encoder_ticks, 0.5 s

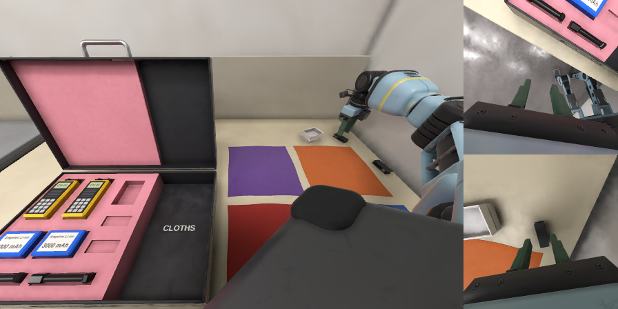R joints 112 89 -79 49 89 -90 -26, 323 -808 46, -1 -1 -100, -24 -97 1, 37. L joints 127 66 -72 130 107 -106 41, 379 288 165, 1 0 -100, -42 -91 0, 40. Torso joints 341. Base. Head -40 42. Camera 200 -54 428, 57 -48 -67, -64 -77 0
3317,3063,1144,2607,3057,1022,1747,37,3494,2802,1234,3525,3264,842,2520,40,341,0,0,2048,1593,2526

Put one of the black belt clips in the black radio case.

3275,3057,1120,2593,3100,1073,1739,37,3494,2802,1234,3525,3264,841,2520,40,341,0,0,2048,1595,2526
